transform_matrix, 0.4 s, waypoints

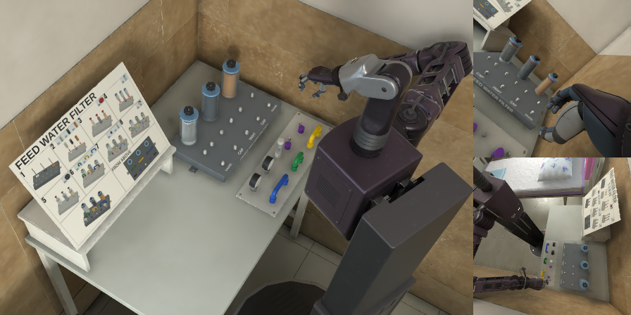R 478 -300 186, 24 11 -97, 88 40 26, 32, tips 12 17 104, 20 61 105, 5 62 105, -9 33 56, -18 33 50. Base. Camera -333 681 1475, 45 -39 -80, -59 -81 7
matrix: -0.410 0.881 0.237 0.478 0.912 0.396 0.105 -0.300 -0.001 0.259 -0.966 0.186; gripper: 0.032; thumb: 0.012 0.017 0.104; index: 0.020 0.061 0.105; middle: 0.005 0.062 0.105; ring: -0.009 0.033 0.056; little: -0.018 0.033 0.050
base: 0.000 0.000 0.000

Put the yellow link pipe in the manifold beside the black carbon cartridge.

matrix: -0.410 0.881 0.236 0.478 0.912 0.397 0.104 -0.300 -0.002 0.258 -0.966 0.186; index: 0.020 0.062 0.105; middle: 0.005 0.061 0.105
base: 0.000 0.001 -0.022
